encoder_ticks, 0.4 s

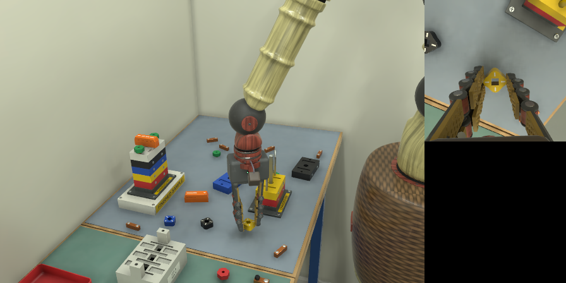R joints -21 7 42 104 0 26 85, 451 163 49, 0 0 -100, -90 -43 0, 31. Torso joints 273. Camera 244 1006 705, 29 -84 -45, -95 -30 -5
1809,2129,2527,3236,2050,2345,3017,31,273

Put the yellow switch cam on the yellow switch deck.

1859,2006,2456,3296,2045,2479,3133,22,273
